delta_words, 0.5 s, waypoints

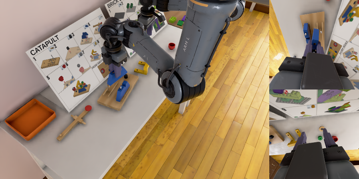R 65 675 1009, 0 100 0, 50 0 87, 60. L -77 647 694, 1 100 0, -75 0 66, 17. Base. Camera 782, 0 73 68, 100 -1 0

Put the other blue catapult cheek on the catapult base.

R right 0 L left 32 down 1 away 5 ccw 18 close 17
